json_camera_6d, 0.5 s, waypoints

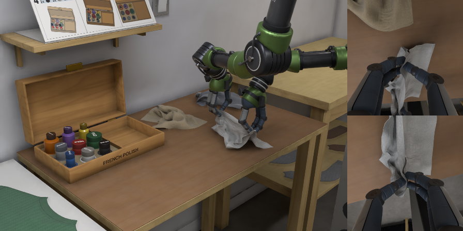R 264 48 1519, -1 92 39, 86 -19 48, 0, tips 0 -7 142, 12 8 145, -12 8 144. L 169 -13 1662, -2 92 39, 86 -19 48, 0, tips 0 5 141, 12 -7 144, -12 -6 144. Base. Camera 1527, 1 -92 -39
{"right": {"position": [0.264, 0.048, 1.519], "rotation": [-0.515, -0.342, 0.786, 0.857, -0.192, 0.478], "gripper": 0.000, "thumb": [0.000, -0.007, 0.142], "index": [0.012, 0.008, 0.145], "middle": [-0.012, 0.008, 0.144]}, "left": {"position": [0.169, -0.013, 1.662], "rotation": [-0.518, -0.340, 0.785, 0.855, -0.187, 0.483], "gripper": 0.000, "thumb": [0.000, 0.005, 0.141], "index": [0.012, -0.007, 0.144], "middle": [-0.012, -0.006, 0.144]}, "base": [0.000, 0.000, 0.000]}

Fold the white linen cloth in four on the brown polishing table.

{"right": {"position": [0.309, -0.021, 1.533], "rotation": [-0.566, -0.371, 0.736, 0.823, -0.211, 0.527], "gripper": 0.000, "thumb": [0.000, 0.015, 0.129], "index": [0.012, -0.010, 0.136], "middle": [-0.012, -0.010, 0.135]}, "left": {"position": [0.205, -0.080, 1.670], "rotation": [-0.570, -0.321, 0.757, 0.822, -0.209, 0.530], "gripper": 0.000, "thumb": [0.000, -0.015, 0.129], "index": [0.012, 0.009, 0.136], "middle": [-0.012, 0.011, 0.135]}, "base": [0.000, 0.000, 0.000]}
